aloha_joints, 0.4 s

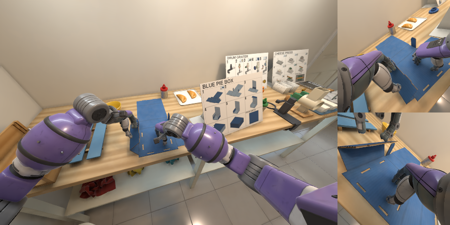R joints 51 28 -45 108 21 -77 35, 499 -69 17, 0 1 -100, 96 26 0, 45, tips 16 17 124, 21 78 125, 4 78 125, -13 78 122. L joints 68 31 -46 106 46 -83 40, 512 62 107, -14 -15 -98, -96 28 10, 46, tips 15 -16 124, 21 -76 125, 4 -78 125, -10 -37 59. Torso joints 471. Base. Camera 146 -20 508, 73 -18 -66, -24 -97 0
[1.186, 0.549, -0.810, 1.857, 0.801, -1.447, 0.697, 0.48, 0.015, -0.016, 0.124, 0.021, -0.076, 0.125, 0.004, -0.078, 0.125, -0.010, -0.037, 0.059, 0.898, 0.482, -0.790, 1.892, 0.369, -1.350, 0.614, 0.47, 0.016, 0.017, 0.124, 0.021, 0.078, 0.125, 0.004, 0.078, 0.125, -0.013, 0.078, 0.122, 0.471, 0.000, 0.000, 0.000]

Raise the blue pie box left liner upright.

[1.220, 0.429, -0.911, 1.819, 0.652, -1.497, 0.753, 0.49, 0.015, -0.016, 0.124, 0.021, -0.077, 0.125, 0.004, -0.077, 0.125, -0.010, -0.037, 0.059, 0.887, 0.475, -0.802, 1.861, 0.363, -1.331, 0.612, 0.43, 0.019, 0.023, 0.124, 0.021, 0.075, 0.125, 0.004, 0.083, 0.126, -0.012, 0.078, 0.122, 0.470, 0.000, 0.000, 0.000]
